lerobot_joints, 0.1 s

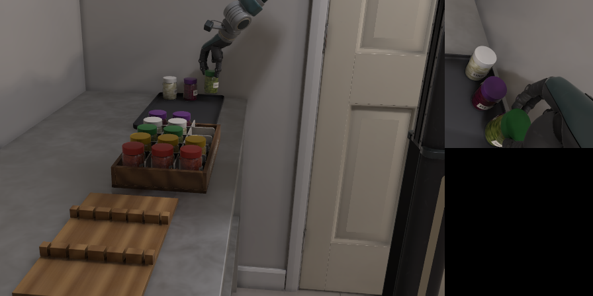R joints 74 78 -116 79 39 -32 90, 465 -586 107, 0 -1 -100, 70 -71 1, 39, tips 15 19 124, 24 73 125, 6 74 125, -10 40 61, -21 40 55. Torso joints 871. Base. Camera 316 1021 446, 6 -93 -36, -100 -8 3
{"j1.pos": 73.5, "j2.pos": 78.4, "j3.pos": -116.4, "j4.pos": 79.5, "j5.pos": 39.0, "j6.pos": -31.9, "j7.pos": 90.2, "grip.pos": 41, "thumb_x.pos": 15.4, "thumb_y.pos": 18.8, "thumb_z.pos": 124.3, "index_x.pos": 23.6, "index_y.pos": 72.6, "index_z.pos": 125.1, "middle_x.pos": 6.4, "middle_y.pos": 73.8, "middle_z.pos": 125.2, "ring_x.pos": -9.7, "ring_y.pos": 40.0, "ring_z.pos": 60.9, "little_x.pos": -20.6, "little_y.pos": 39.7, "little_z.pos": 54.9, "t1.pos": 871.0, "forward.pos": 0.0, "left.pos": 0.0, "turn_left.pos": 0.0}

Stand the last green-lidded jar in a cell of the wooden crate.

{"j1.pos": 78.8, "j2.pos": 83.8, "j3.pos": -113.4, "j4.pos": 87.3, "j5.pos": 42.7, "j6.pos": -39.0, "j7.pos": 82.6, "grip.pos": 25, "thumb_x.pos": 16.0, "thumb_y.pos": 33.2, "thumb_z.pos": 121.5, "index_x.pos": 22.6, "index_y.pos": 64.8, "index_z.pos": 123.5, "middle_x.pos": 6.3, "middle_y.pos": 66.0, "middle_z.pos": 123.2, "ring_x.pos": -9.7, "ring_y.pos": 40.0, "ring_z.pos": 58.8, "little_x.pos": -20.7, "little_y.pos": 39.4, "little_z.pos": 53.5, "t1.pos": 871.1, "forward.pos": 0.0, "left.pos": 0.1, "turn_left.pos": 0.0}
